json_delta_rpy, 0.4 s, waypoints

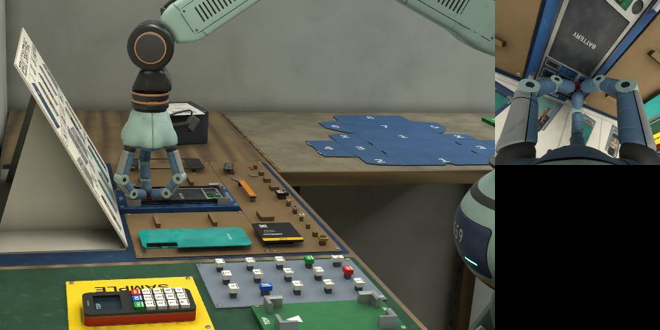R 607 -31 16, 0 0 -100, -12 99 0, 10, tips 0 -13 133, 12 7 133, -11 6 133. Base. Camera 622 1274 435, -13 -96 -26, -99 12 6

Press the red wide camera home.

{"arm": {"position": {"x": 0.0, "y": -0.1, "z": 4.0}, "grip": 0.13, "thumb": {"thumb_x": 0.0, "thumb_y": -7.6, "thumb_z": 0.0}, "index": {"index_x": 5.6, "index_y": 3.1, "index_z": 0.1}, "middle": {"middle_x": -6.7, "middle_y": 3.9, "middle_z": 0.0}}}
